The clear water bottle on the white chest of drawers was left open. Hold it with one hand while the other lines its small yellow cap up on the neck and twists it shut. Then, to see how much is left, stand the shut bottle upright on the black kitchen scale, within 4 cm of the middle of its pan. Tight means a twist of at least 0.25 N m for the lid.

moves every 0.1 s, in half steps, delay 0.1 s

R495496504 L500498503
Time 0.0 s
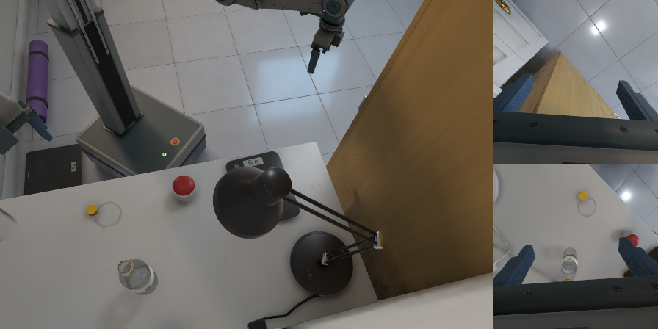C563 R409639317500600500551500586110e321581339 L570698448500600500551500586110e495667493

R498498501499500498500
R503502495498498494500
R516512482497496487500
R528522465496494478500
R542532447491494469500
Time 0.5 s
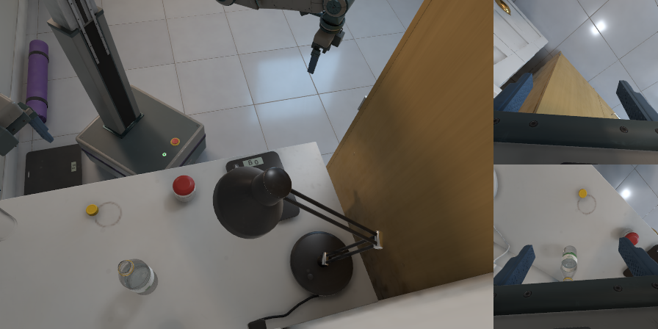C563 R410640316503600500550499587110e320584338 L570698448500600500551500586110e495667493

R555540434488492461500
R566548423485490456500
R571554416481490454500
R574560416479490453500
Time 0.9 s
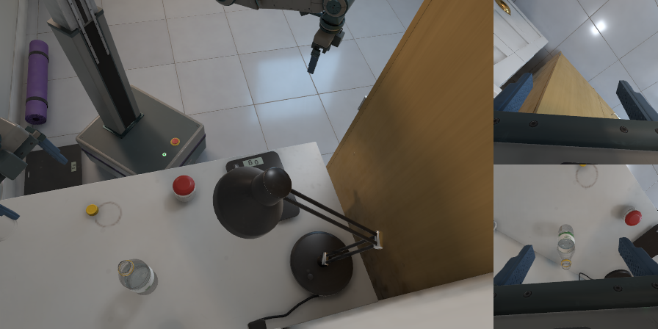C563 R418646306522598495546495589110e320598337 L570698448500600500551500586110e495667493

R575560421475492456500
R574560429476492460500
R569556438477494464500
R560550450479496470500
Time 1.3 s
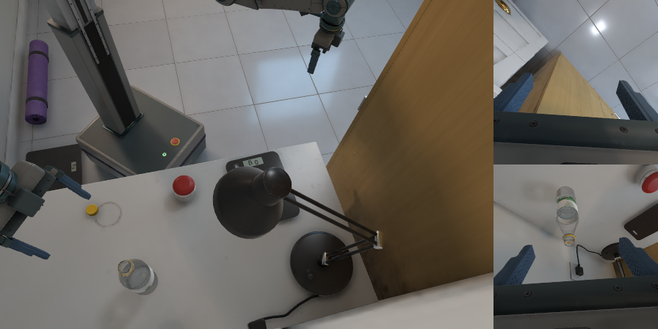C563 R430656292545588486539495592110e324620338 L570698448500600500551500586110e495667493

R547542463483498478500
R533528477486498486500
R520514490
R508504497495500497500
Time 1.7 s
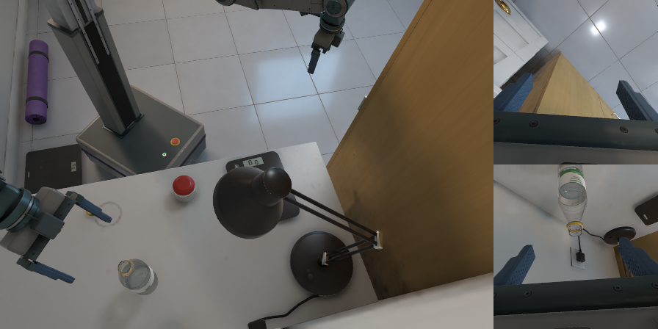C563 R439664285557580479537498593110e329635340 L570698448500600500551500586110e495667493

hold
hold
hold
hold
hold
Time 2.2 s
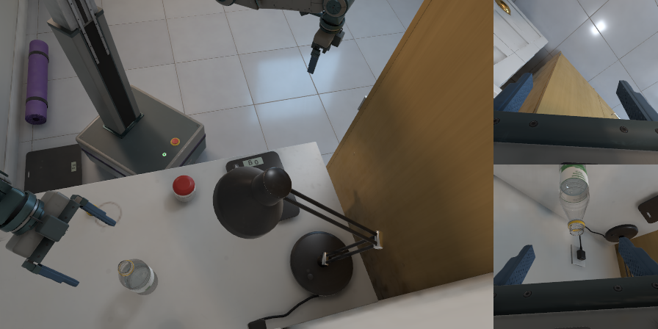C563 R440665284558578477537500593110e330637341 L570698448500600500551500586110e495667493

R498494507
hold
hold
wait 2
R506506501
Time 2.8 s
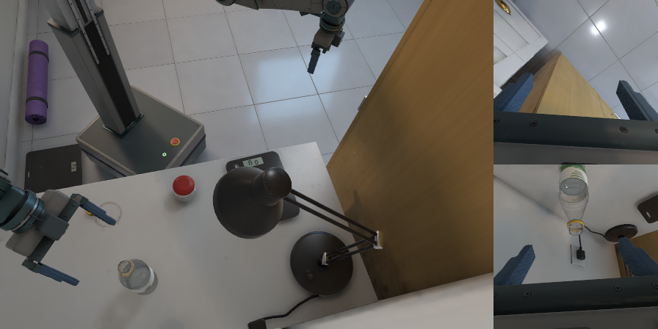C563 R440665284558578477537500593110e330637341 L570698448500600500551500586110e495667493

R515518496500500500494
R531540491
R546558487
R553570484499500498494
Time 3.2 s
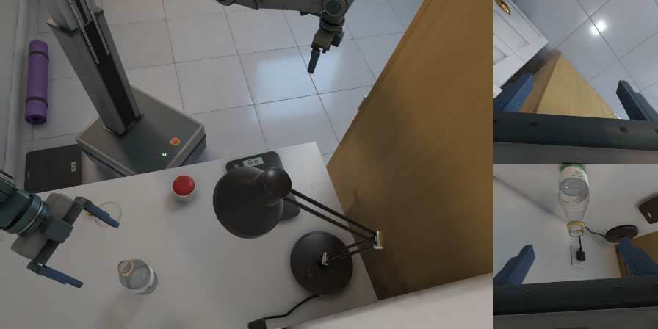C563 R442667283558578477537500593107e334642342 L570698448500600500551500586110e495667493

R554570485499500498494
R544556488500500500494
R531540494500500500494
R516520498498500501494
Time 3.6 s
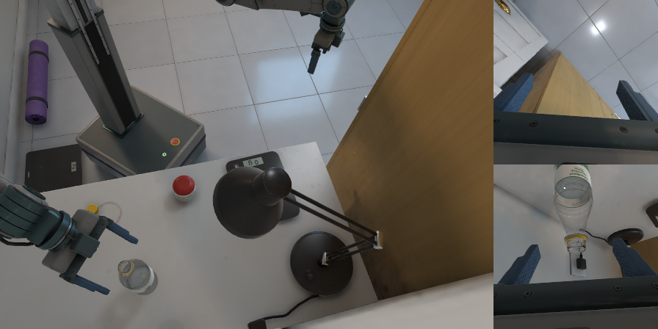C563 R450679280558578478537499593095e347656345 L570698448500600500551500586110e495667493

R507510502498500501494
R501502502500500500494
R501498502500502500494
R500498503499502498494
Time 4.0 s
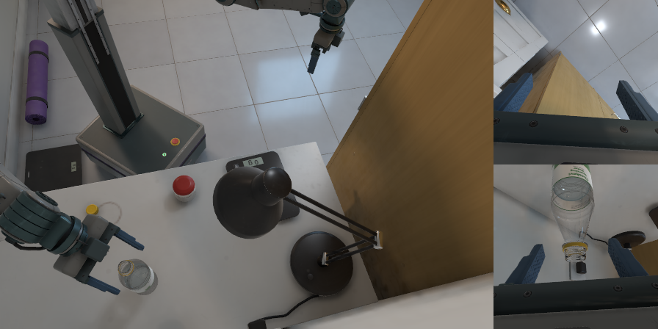C563 R453682279558578477536500593083e351659347 L570698448500600500551500586110e495667493

R500496503499500498494
R498496504500500500494
R498494501500500500494
R498496501500500500494
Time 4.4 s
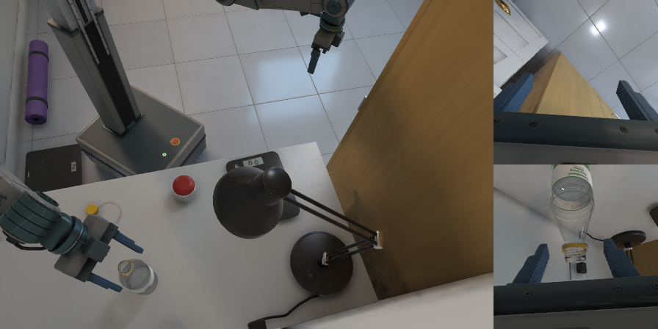C563 R453682279558578477537500593071e351659347 L570698448500600500551500586110e495667493

R500496503500500500494
R498496504500500500494
R498496504500500500494
R498496504500500500494
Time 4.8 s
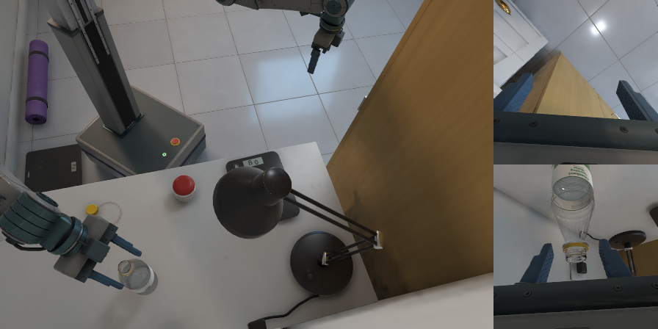C563 R453682279558578477537500593059e351659347 L570698448500600500551500586110e495667493

R500496503500500500494
R500496503500500500494
R500496503500500500494
R498496504500500500494
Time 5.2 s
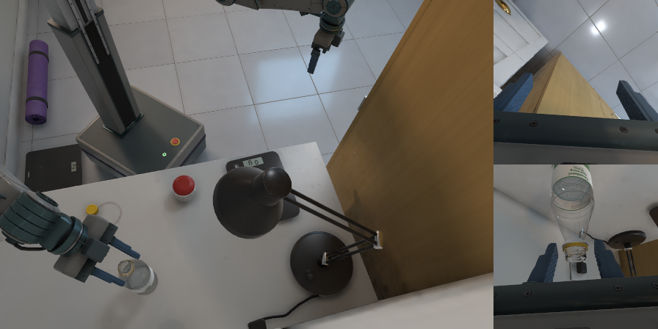C563 R453682279558578477537500593047e351659347 L570698448500600500551500586110e495667493

R498496504500500500494
R498496504497500500494
R500496503497500500494
R500496503500500500494
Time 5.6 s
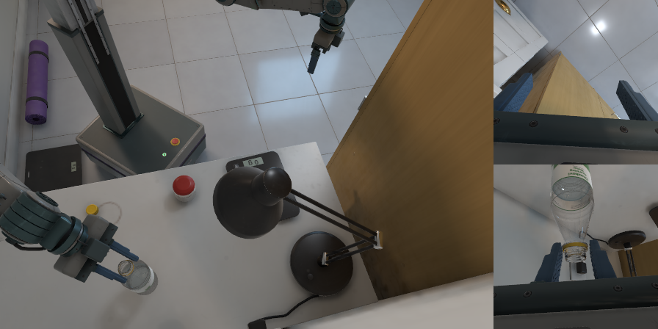C563 R453682279558578477537500593035e351659347 L570698448500600500551500586110e495667493

R500496503500500500494
R500496503500500500494
hold
R498496504500500500494
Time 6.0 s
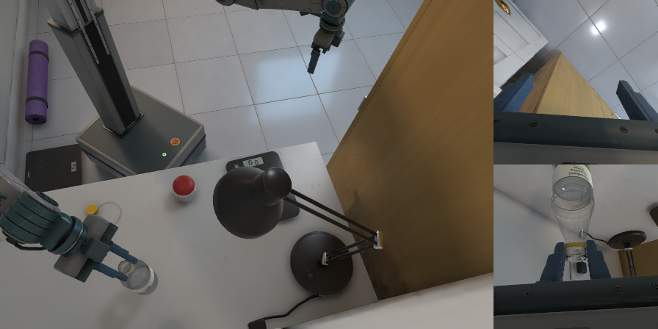C563 R453682279558578477537500593026e351659347 L570698448500600500551500586110e495667493

hold
hold
R500488503 L495498497496502498500
R500478503 L493498488491504495500
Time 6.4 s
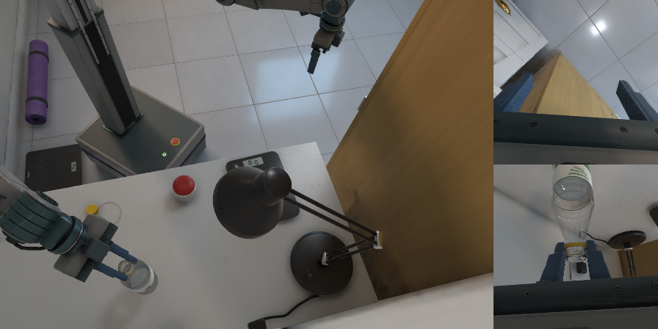C563 R453682279558578477537500593026e351659347 L570698448500600500551500586110e495667493

R505462509 L487498474483510491500
R512448519 L483498462475514484500
R528442539 L479498450470518481500
R547444560 L476498443464520477500
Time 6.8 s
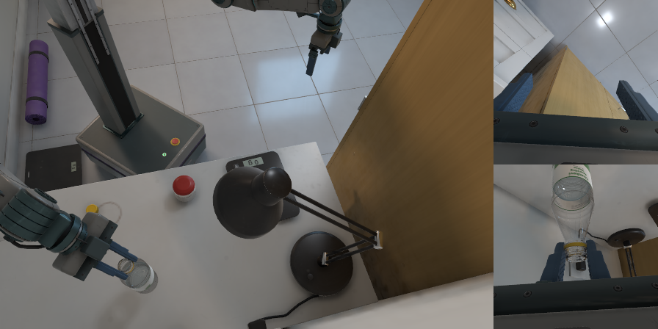C563 R454678280558578477537500593026e352658346 L569698444504600493554504584110e492670493

R567454582 L475496439461520477500
R582464598 L473498437460522475500
R592470608 L472496435459522476500
R596472613 L472496435459522476500
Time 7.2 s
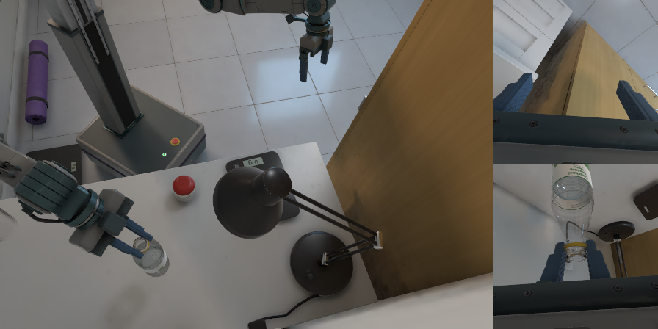C563 R463671290558578477537500593026e360662348 L564698434514595472565513575110e484677494

R597474614 L471494437460522475500
R596476616 L471494437461522477500
R596478616 L469492435461522477500
R597482617500502500500 L469492435459522476500
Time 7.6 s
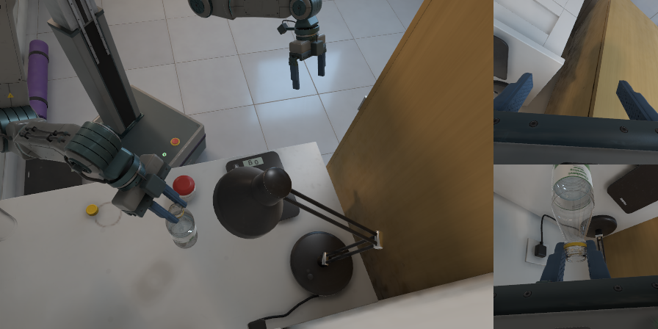C563 R479668308558578477537500593026e379672357 L560698424521584450575519563110e476683496

R597484617 L469492438459522476500
R598486619 L469490438460522475500
R599488616 L467490439460522475500
R600492612 L467490439460522475500
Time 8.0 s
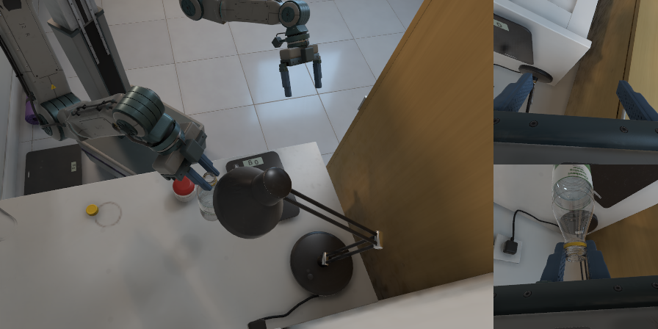C563 R495666326557578476538500593026e400678372 L555697413523568430585521548110e469687497

R603500602 L466490440459520476500
R605508595 L466490440459520476500
R610514589 L466490440461520477500
R612518585 L466488440460522475500
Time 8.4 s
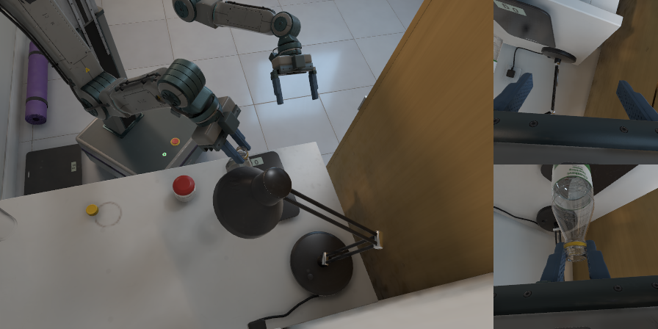C563 R512667342557579477538500593026e419679391 L550696403521548415592519533110e463689497

R611518580500498497504 L464490442460522475500
R605520575 L463490443460522475500
R586514565 L463490443461522477500
R565510551 L464488444463520478500
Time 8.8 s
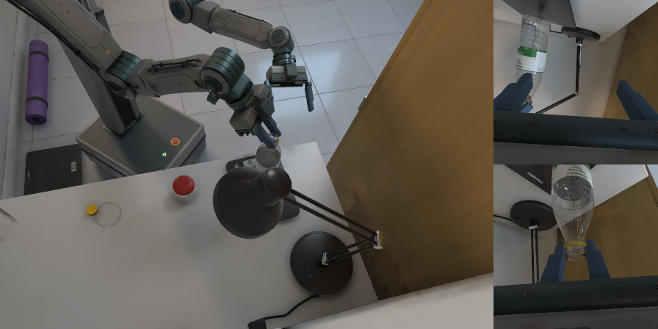C563 R531670354558578477537500593026e432675405 L544695393515525404598512518110e460689495

R539504530 L467488452467518480500
R520500515 L473490463472514484500
L480492475480510488500
L486494486488506491500
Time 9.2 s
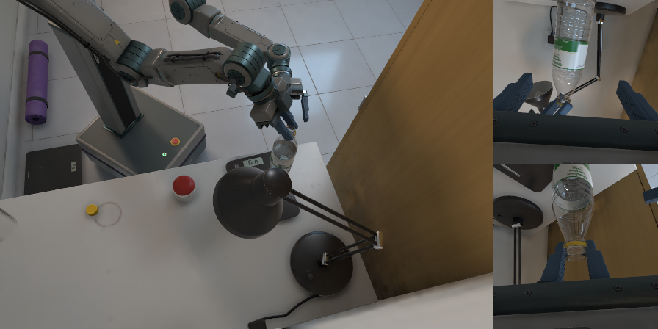C563 R540672360558578477537500593025e437672411 L539694384506505400600503506110e461687492

hold
hold
hold
hold
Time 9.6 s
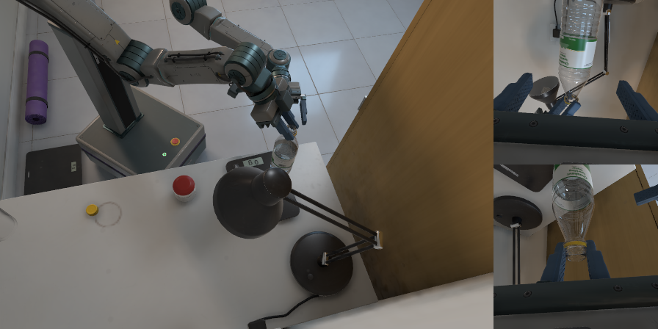C563 R540672361558578477537499593025e437672411 L538694382504500400600500504110e462686491

hold
hold
hold
R497496500 L496494501
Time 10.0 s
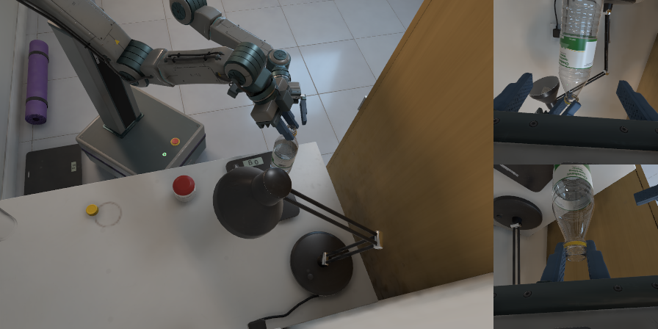C563 R540673361558578477537499593025e437672411 L538694382503500400600500503110e462686491

hold
hold
L497494502
R497494502
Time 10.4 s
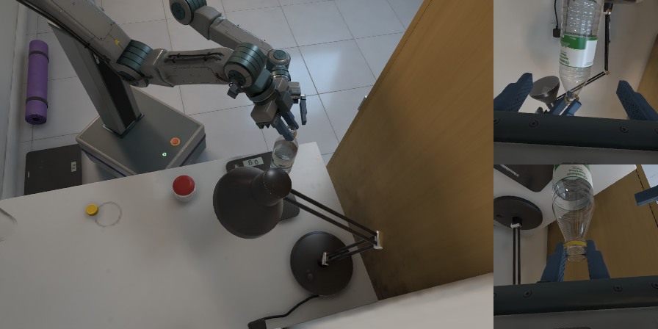C563 R540673360558578477537499593025e437672411 L538693382503500400600500503110e462686490

L497496502
hold
L498498491
L499498476500500500490
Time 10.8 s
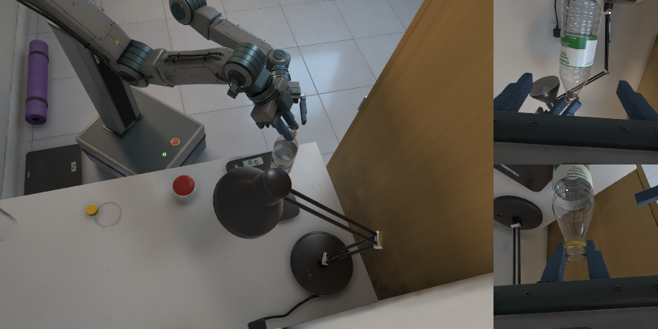C563 R540673360558578477537499593025e437672411 L538693382503500400600500503110e462687490

L501498446
L501498420
L502500405
L502500399
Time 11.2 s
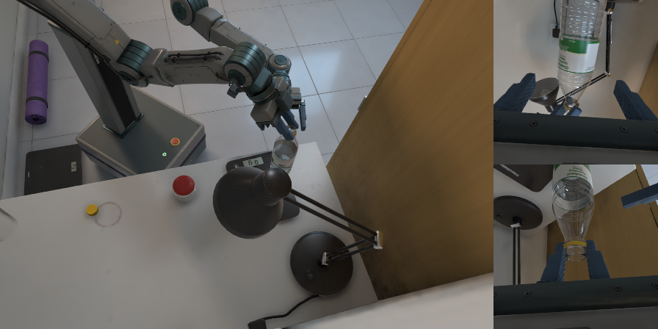C563 R540672360558578477537499593025e437672411 L538693375503500400600500503100e464683486

L501500410
L502498428
L499498450
L499496470
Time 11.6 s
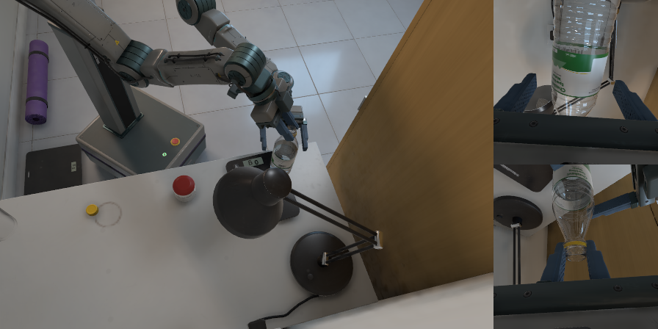C563 R540673360558578477537499593025e437672411 L538694360503500400600500503100e471673475

L497496487500500500500
L496496495
hold
L497494502500500500460
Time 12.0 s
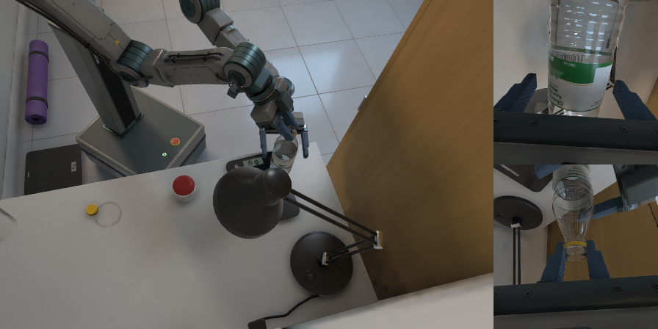C563 R540673360558578477537499593025e437672411 L539694356503500400600500503100e474669472

L497494502500500500460
L497494502500500500460
L497496502
hold
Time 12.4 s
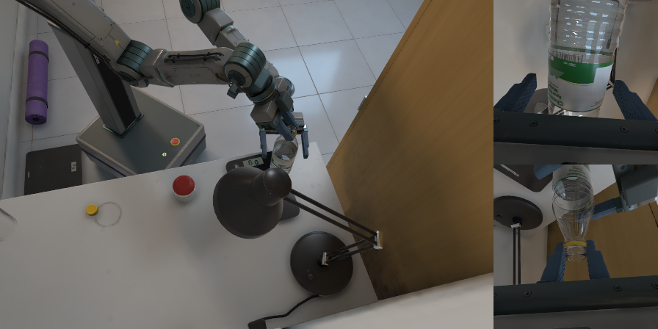C563 R540673360558578477537499593025e437672411 L539694356503500400600500503100e474669472

L498496504500500500460
L498494504500500500460
L498494504500500500490
L497494502500500500490
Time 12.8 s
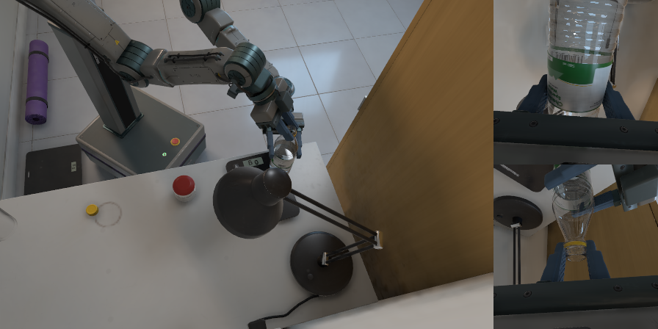C563 R540673360558578477537499593025e437672411 L539694356503500400600500503062e474669472

R497496502498500501500 L497496502500500500490
L497496502500500500490
L497496502500500500490
L498494504500500500490
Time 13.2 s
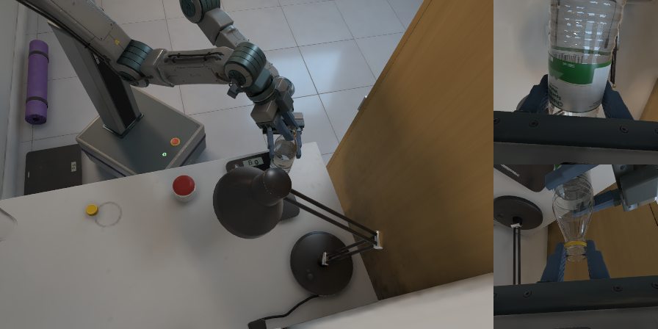C563 R540673360558578477537500593025e437672411 L539694356503500400600500503060e474669472

hold
hold
hold
hold
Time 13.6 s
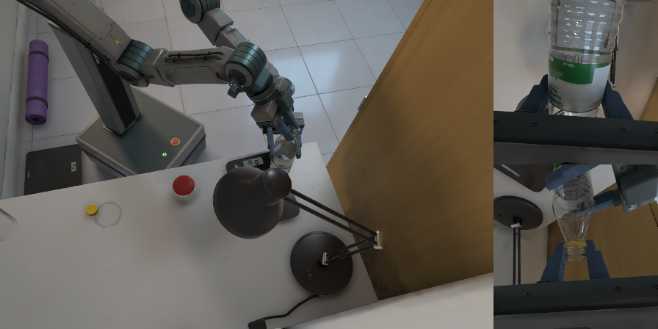C563 R540673360558578477537500593025e437672411 L539694356503500400600500503060e474669472

hold
hold
R497496500500500500536
hold
hold
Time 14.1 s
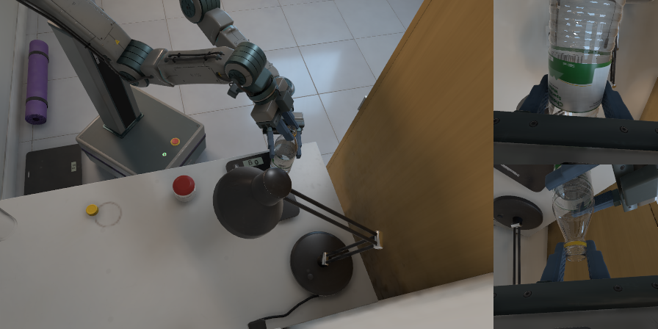C563 R540673360558578477537500593025e437672411 L539694356503500400600500503060e474669472

R497496502 L495494504
hold
hold
R494492505
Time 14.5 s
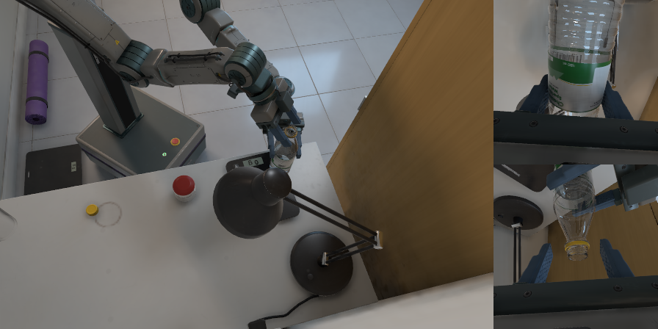C563 R540672360558578477537500593061e437672411 L539694356503500400600500503060e474669472

R488484507
R473474508498498501500
R453468509498494501500
R430472502497486505500
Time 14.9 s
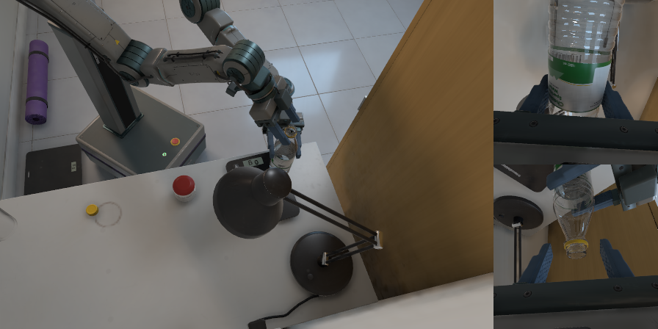C563 R538671361558578477537500593061e437673411 L539694356503500400600500503060e474669472

R407488494495476509500
R391508484494468515500
R378530474491460517500
R373542468490456520500
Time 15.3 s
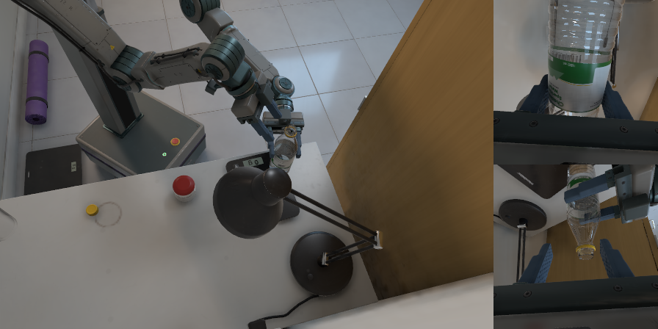C563 R526669360557580481527504596061e431677408 L538694356503500400600500503060e474669472

R369550466490454520500
R369552466490452520500
R367552467490452520500
R366552465492452522500
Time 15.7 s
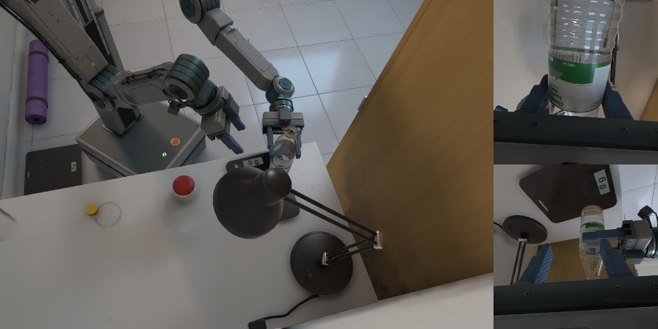C563 R506676355551585490502510599061e415684397 L538694356503500400600500503060e474669472

R366550465492452522500
R368550464492454522500
R368550464490454520500
R368550464490454520500
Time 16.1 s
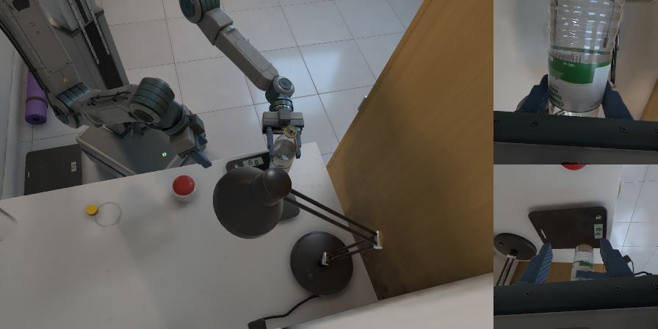C563 R484685349543590498475514596061e395687384 L538694356503500400600500503060e474669472

R368550464490452520500
R368550464489452521500
R368550464489452521500
R368550464490454520500
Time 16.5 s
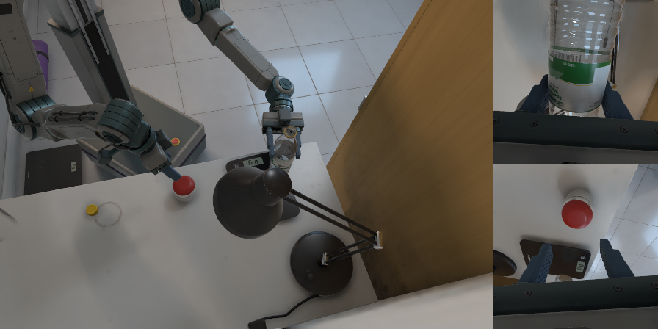C563 R463694343532595503449515585061e373685374 L538694356503500400600500503060e474669472

R368548464490454520500
R366548463490454520500
R366548463490454520500
R368548461490454520500
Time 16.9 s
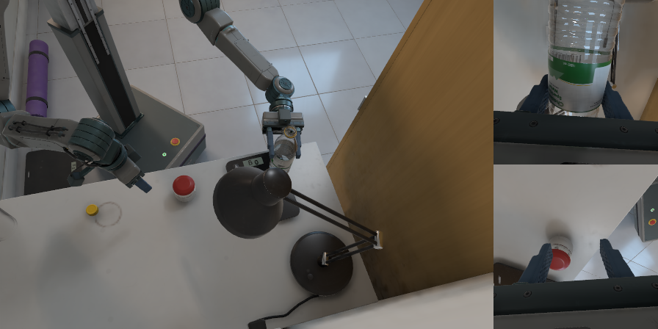C563 R442702337520598504428512568061e351679366 L538694356503500400600500503060e474669472

R368548461490454520500
R374546462490456520500
R384540466492460519500
R407532472492466516500
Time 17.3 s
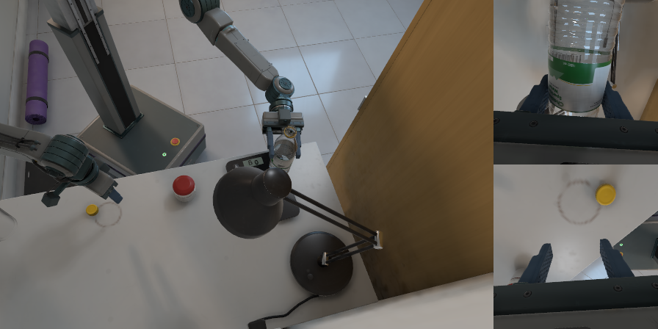C563 R421711331508600503412506547061e332667361 L538694356503500400600500503060e474669472

R432520482496476511500
R460512491497486505500
R479504496
R490500500498498501500
